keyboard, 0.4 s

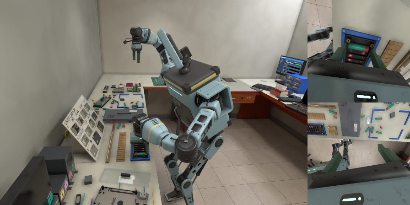R -129 262 1471, 0 100 0, -37 0 93, 110. L -55 695 893, 0 100 0, -100 1 -10, 70. Base. Camera 1530, 1 39 92, 100 -4 0

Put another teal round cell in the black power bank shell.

L> d1 r47 w1
